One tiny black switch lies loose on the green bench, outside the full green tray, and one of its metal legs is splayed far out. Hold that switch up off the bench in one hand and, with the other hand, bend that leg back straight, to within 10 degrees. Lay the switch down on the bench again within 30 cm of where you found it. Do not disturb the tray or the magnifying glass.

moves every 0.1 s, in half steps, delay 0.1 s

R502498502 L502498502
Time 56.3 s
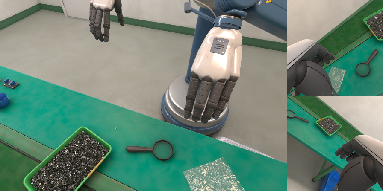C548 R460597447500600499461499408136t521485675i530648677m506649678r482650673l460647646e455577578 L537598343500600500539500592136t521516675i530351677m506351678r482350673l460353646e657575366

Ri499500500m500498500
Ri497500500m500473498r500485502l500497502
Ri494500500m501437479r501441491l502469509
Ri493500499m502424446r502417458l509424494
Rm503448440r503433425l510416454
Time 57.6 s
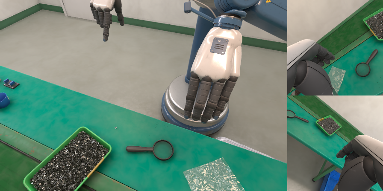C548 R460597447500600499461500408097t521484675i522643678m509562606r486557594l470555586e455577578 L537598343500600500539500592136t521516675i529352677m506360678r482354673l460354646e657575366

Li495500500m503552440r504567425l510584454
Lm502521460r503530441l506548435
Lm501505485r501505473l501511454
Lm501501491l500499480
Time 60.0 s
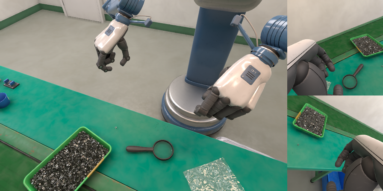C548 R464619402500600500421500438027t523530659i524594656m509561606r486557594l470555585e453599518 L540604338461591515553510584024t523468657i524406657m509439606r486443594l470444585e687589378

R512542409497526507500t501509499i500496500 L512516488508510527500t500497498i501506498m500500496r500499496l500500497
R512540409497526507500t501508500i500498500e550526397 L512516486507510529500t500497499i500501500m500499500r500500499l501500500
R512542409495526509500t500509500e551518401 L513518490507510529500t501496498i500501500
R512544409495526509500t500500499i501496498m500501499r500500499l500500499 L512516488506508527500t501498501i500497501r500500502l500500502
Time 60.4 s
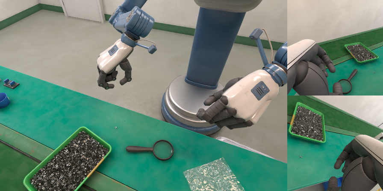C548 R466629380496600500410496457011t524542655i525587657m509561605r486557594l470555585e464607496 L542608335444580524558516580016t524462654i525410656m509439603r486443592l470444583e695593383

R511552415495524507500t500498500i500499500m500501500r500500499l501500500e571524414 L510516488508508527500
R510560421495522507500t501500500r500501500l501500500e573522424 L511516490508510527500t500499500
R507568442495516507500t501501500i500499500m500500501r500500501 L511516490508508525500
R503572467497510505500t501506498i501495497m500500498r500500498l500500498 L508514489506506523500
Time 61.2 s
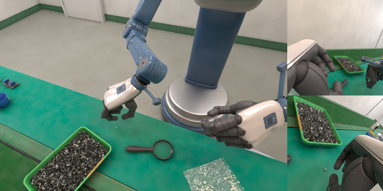C548 R469653356490600499403490478005t525547654i525585656m509562605r486557594l469555584e483614475 L544613331426555538560529575015t524459655i525408657m509438605r486443594l469444585e700599391

R499500504
hold
hold
hold
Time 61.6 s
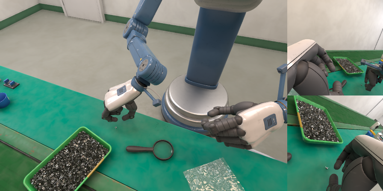C548 R469654356490599498403490478005t525547655i525586657m509562605r486557594l470555585e483614476 L544613331425554538560530575015t524459655i525408657m509438605r486443594l469444585e700600391

hold
R499496504 L499496504
hold
L501496504
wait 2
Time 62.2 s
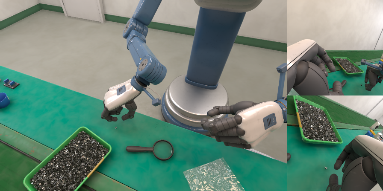C548 R468654357490599498403490478005t525547655i525586657m509562605r486557594l470555585e483614476 L544613331425554538560530575015t524459655i525408657m509438605r486443594l469444585e700599391

R492508489
R484520478
R482526477
R481526485
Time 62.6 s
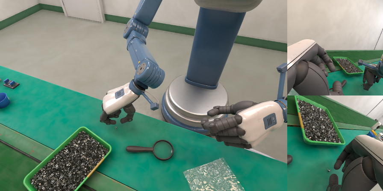C548 R467656354490599499403490478005t525547655i525586657m509562605r486557594l470555585e484614474 L544613332425554538560530575015t524459655i525408657m509438605r486443594l469444585e700599391

R485520492
R488514498
R490506500
R490500500
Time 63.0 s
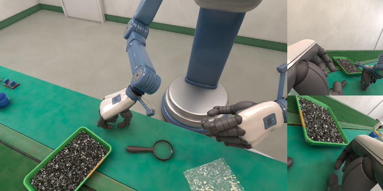C548 R463661352490600499403490478005t525547655i525586657m509562605r486557594l470555585e484614473 L544613331425554538560530575015t524459655i525408657m509438605r486443594l469444585e700599391

R492498499e495492493
R494498501
Ri501500500m499500500
hold
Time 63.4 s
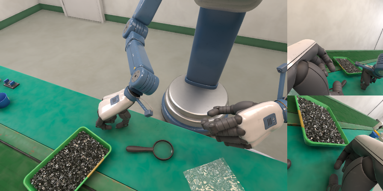C548 R462662351490599499403490478005t525547655i525586657m509562605r486557594l470555585e483613473 L544613331425554538560530575015t524459655i525408657m509438605r486443594l469444585e700599391

R502498502
R505500503i499500500m501500500
hold
hold
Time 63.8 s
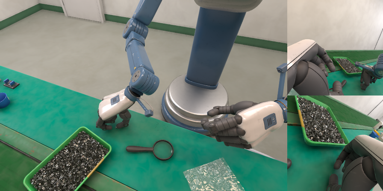C548 R462662351490599498403490478005t525547655i526586657m508562605r486557594l470555585e483613473 L544613331425554538560530575015t524459655i525408657m509438605r486443594l469444585e700599391

hold
R498500502
R498502502
hold
hold
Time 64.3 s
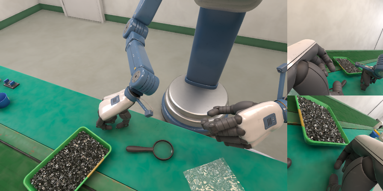C548 R462663351490599498403490478005t525547655i525586657m509562605r486557594l470555585e484613473 L544613331425554538560530575015t524459655i525408657m509438605r486443594l469444585e700599391

hold
R499500504
R497502507
hold
R499502504
Rt499500501
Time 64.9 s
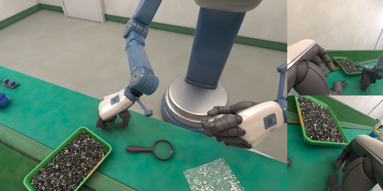C548 R462663352490599498403490478005t525548654i525586657m509562605r486557594l470555585e483613474 L544613331425554538560530575015t524459655i525408657m509438605r486443594l469444585e700599391

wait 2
R500498502t499500501
R500494500
R498494498
R494496499
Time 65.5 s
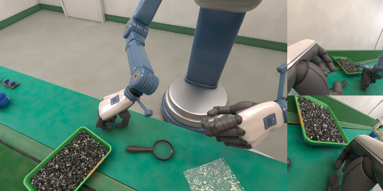C548 R462662352490599498403490478005t524548655i525586657m509562605r486557594l470555585e483613473 L544613331425554538560530575015t524459655i525408657m509438605r486443594l469444585e700599391

R494496501
R494496501
hold
hold
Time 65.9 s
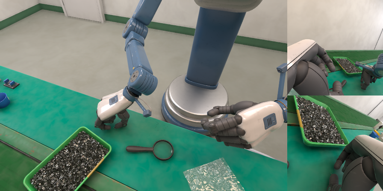C548 R461662351490599498403490478005t524548655i525586657m509562605r486557594l470555585e483613473 L544613331425554538560530575015t524459655i525408657m509438605r486443594l469444585e700599391

R503500504
R505502503
hold
Rt501500500
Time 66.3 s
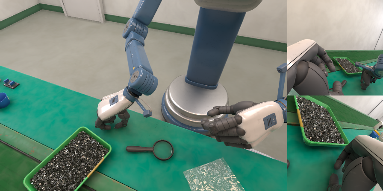C548 R461662351490599498403490478004t524548655i525586657m509562605r486557594l470555585e483613473 L544613331425554538560530575015t524459655i525408657m509438605r486443594l469444585e700599391

hold
Rt501499500
Rt500501500i500498500
R500502502t500505500i501495500
R500504502i501494500
Ri501494500
Rt500502501i500494500
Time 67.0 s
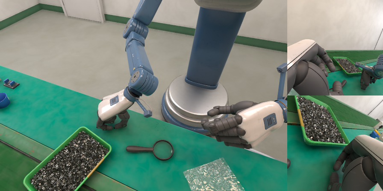C548 R461663351490599498403490478000t524553654i526581657m509562605r486557594l470555585e484613473 L544613332425554538560530575015t524459655i525408657m509438605r486443594l469444585e700599391

Rt500502501i500495500
Rt500503500i500496500
Rt500504500
Rt500501499i500498499m499500499r500500499
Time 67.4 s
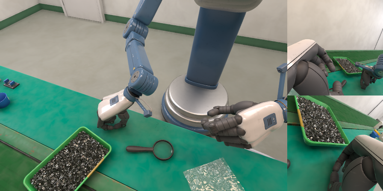C548 R461663351490599498403490478000t524555655i526576657m509562605r486557594l470555585e484613473 L544613331425554538560530575015t524459655i525408657m509438605r486443594l469444585e700599391

Rt501502498i501496498m500500496r500500496l500500497
Ri501496497m500500495l501500496
Rt501504499i501496498m500500495r500500496l501501496
Rt500504499m500500495r500500496l501501496
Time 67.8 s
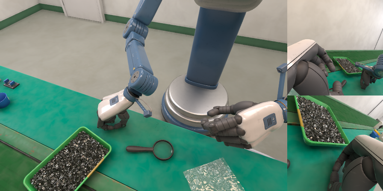C548 R461663351490599498403490478000t525554654i527575656m509562601r486557590l470556581e484613473 L544613331425554538560530575015t524459655i525408657m509438605r486443594l469444585e700599391

hold
Rm500500496r500501496l500501497
Rm500500496r500501496l500501497
hold
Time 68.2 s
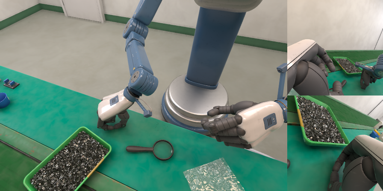C548 R461663351490599498403490478000t525555654i527575656m509562595r486557585l470557577e484613473 L544613331425554538560530575015t524459655i525408657m509438605r486443594l469444585e700599391

Rt500503499i500497499m500501498
Rt500501500i500499500m500500501r500500501l500500501
R501500504t500499500i500501500m500500502r500500502
hold
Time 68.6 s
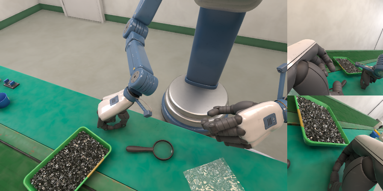C548 R461663351490599498403490478000t524555654i527575656m509562594r486557584l469558576e484613473 L544613331425554538560530575015t524459655i525408657m509438605r486443594l469444585e700599391

R499498504t500499500i500501500
R499498504t500498500i500501500
Rt500496500i500503500
Rt500493500i499507500m500500503r500500502l500499502
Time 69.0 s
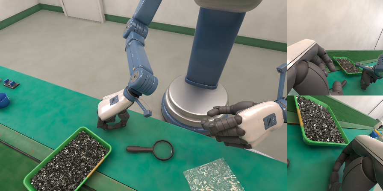C548 R461663352490599498403490478000t525553654i527577656m509562595r486557585l469558577e483613473 L544613331425554538560530575015t524459655i525408657m509438605r486443594l469444585e700599391

Rt500493501m500501505r499500504
Rt500494501m500501505r499501505l500500504
Rt500504501i500496500m499500508r500500506l501499506
R500500502t500507500
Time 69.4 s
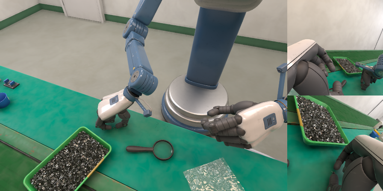C548 R461663352490599498403490478005t524547654i526584656m509563600r486558590l469557580e483613474 L544613331425554538560530575015t524459655i525408657m509438605r486443594l469444585e700599391

R500502502t500506500i500495500
Rt500504500i501495500m500500501r500500501
hold
Rt500503501i500495500
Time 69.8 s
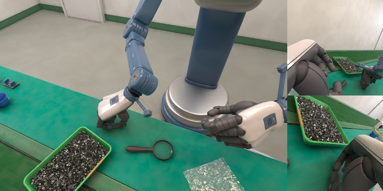C548 R461663352490599498403490478000t524554654i527577657m509562605r486557594l470556584e483613473 L544613331425554538560530575015t524459655i525408657m509438605r486443594l469444585e700599391

Rt500499500i499500500
Rt500501499i500498499m500500499r500500499l500500499
Rt501502498i501497498m500499495r500500496l501500496
hold
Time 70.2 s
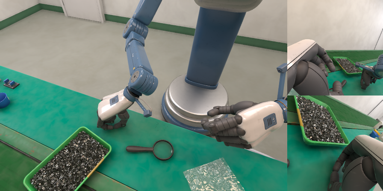C548 R461663352490599498403490478000t524555654i526577657m509562605r486557594l470556584e483613473 L544613331425554538560530575015t524459655i525408657m509438605r486443594l469444585e700599391

Rt500503499i500496499m500500495r500500496l501501496
Rm500500495r500500496l501501496
Rr500500496
R501498504m500500496r499501496l500501497
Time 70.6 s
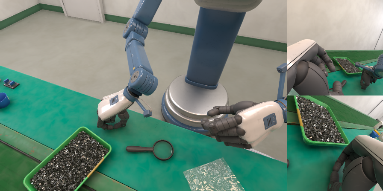C548 R461663352490599498403490478000t524555654i526576657m509561597r486557587l471557578e483613473 L544613331425554538560530575015t524459655i525408657m509438605r486443594l469444585e700599391

R501492504m500501498
R500484502r499502499l500501500
R500478502t501505498i501497498
R500480502t501506498i501496498r500501499
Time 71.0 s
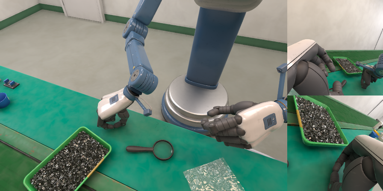C548 R461661352490599498403490478000t524554654i527575656m509562595r486558585l470558576e483613474 L544613331425554538560530575015t524459655i525408657m509438605r486443594l469444585e700599391

Rt501507497m500501499r500501498l500500499
Ri501495498m500501498l500500498
Rt501508496i501494497m500501497r500501497
R500496500i501493497m500501497r500501497l500501498
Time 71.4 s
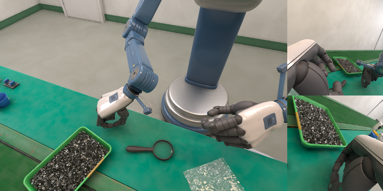C548 R461659352490599498403490478000t524555655i527575657m509563593r486559583l469558575e483613473 L544613331425554538560530575015t524459655i525408657m509438605r486443594l469444585e700599391

hold
hold
Rm500500498r499501499l501500499
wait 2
R500480502t501510495i501492496r500501499 L487498506
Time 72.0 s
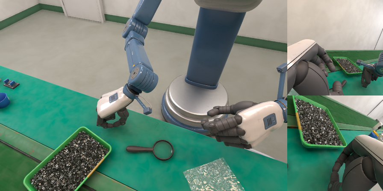C548 R461659352490599498403490478000t524555655i527574657m509564589r485561580l469559573e483613473 L544613331425554538560530575015t524459655i525408657m509438605r486443594l469444585e700599391

R500458502t502512494i502491495e490488489 L473498510
R500434502496498499500i502490494e481484493 L458500515
R498424502495492495500t502513493 L446500517
R499432504490482489500 L434502521
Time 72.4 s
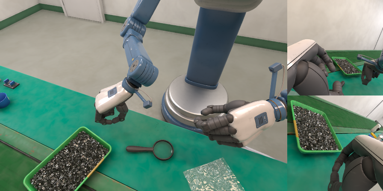C548 R461652352490599497403489478000t524555655i527574657m509564589r486561580l469559573e480611473 L539613333425554538560530575015t524459655i525408657m509438605r486443594l469444585e696600390

R495448505487476484500 L430502521500500498500
R495466507485472480500 L430502521
R495470507483472480500 L430502519
R497476507481472483500 L430504521
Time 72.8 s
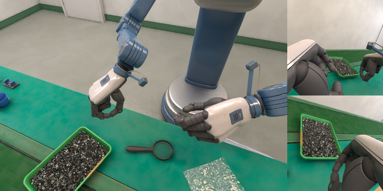C548 R461640352503599487408497461000t524555655i527574657m509564589r486561580l469559573e474610480 L523614337426555539560529574015t524459655i525408657m509438605r486443594l469444585e686602388

R497478505481472483500 L432502521
R495482505483470480500e469492549 L432504521
R497482505483470480500e469490547 L432504521
R497484505481472481500e475490547 L432502519
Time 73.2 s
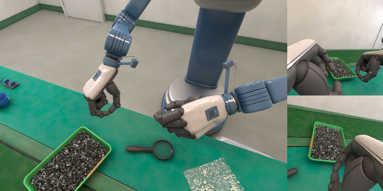C548 R461636352516596478417502445000t524555655i527574657m509564589r486561580l469559573e468609491 L510615340426555539561529574015t524459655i525408657m509438605r486443594l469444585e673604387

R497486505481472481500 L432502519
R495484505481472481500 L432506521
R497486505481472481500 L435508523
R496484503481472481500 L434508521e436500502
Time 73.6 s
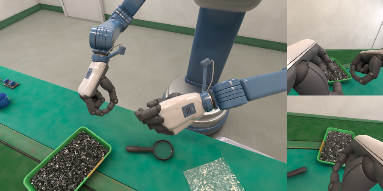C548 R461632352535589472432504427000t524555655i527574656m509564589r486561580l469559573e462607501 L493617345426555539561528574015t524459655i525408657m509438605r486443594l469444585e660605387

R498486502483472480500 L434508521e436498502
R496486501483476482500 L437514522e435502508
R496488501485478484500 L441518526
R498490502488484488500 L449522524
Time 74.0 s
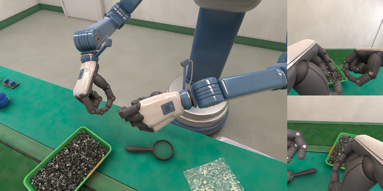C548 R461629352551581471448502415000t524555655i527574656m509564589r486561580l469559573e459604505 L479620349426555539561529574015t524459655i525408657m509438605r486443594l469444585e647605388

R500492502491490491500 L459524523
R502496502 L473522519
Rt503513493i502491496 L484514513500500500500
L495506505
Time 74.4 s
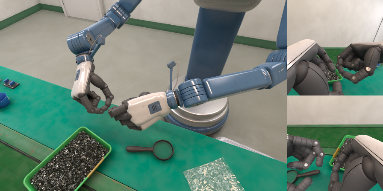C548 R461628352557576470454500411000t524555655i527574657m509564589r486561580l469559573e458604506 L470625353426555539560529574015t524459655i525408657m509438605r486443594l469444585e638607391

hold
hold
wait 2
L504496501
R505498503 L506494501
